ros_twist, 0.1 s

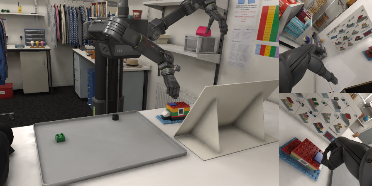R 538 -6 109, 0 0 -100, 96 -28 0, 0, tips 14 33 90, 16 43 91, 6 39 51, -9 37 46, -19 36 42. L 499 300 424, 0 0 -100, -100 0 0, 81, tips 13 10 103, 18 -89 104, 3 -89 105, -11 -90 102, -24 -88 86. Base. Camera 1326 -808 471, -76 58 -29, 59 81 5

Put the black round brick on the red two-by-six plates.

right_twist: {linear: {x: 0.000, y: 0.000, z: 0.000}, angular: {x: 0.00, y: 0.00, z: 0.00}}
right_gripper: {position: 0.021}
right_thumb: {thumb_x: -0.011, thumb_y: -0.144, thumb_z: 0.067}
right_index: {index_x: -0.002, index_y: 0.158, index_z: 0.060}
right_middle: {middle_x: -0.010, middle_y: 0.092, middle_z: 0.214}
right_ring: {ring_x: 0.006, ring_y: -0.017, ring_z: 0.019}
right_little: {little_x: -0.001, little_y: 0.002, little_z: 0.009}
left_twist: {linear: {x: 0.000, y: 0.000, z: 0.000}, angular: {x: 0.00, y: 0.00, z: 0.00}}
left_gripper: {position: 0.081}
left_thumb: {thumb_x: 0.000, thumb_y: 0.000, thumb_z: 0.000}
left_index: {index_x: 0.000, index_y: 0.000, index_z: 0.000}
left_middle: {middle_x: 0.000, middle_y: 0.000, middle_z: 0.000}
left_ring: {ring_x: 0.000, ring_y: 0.000, ring_z: 0.000}
left_little: {little_x: 0.000, little_y: 0.000, little_z: 0.000}
cmd_vel: {linear: {x: 0.000, y: 0.000}, angular: {z: 0.00}}
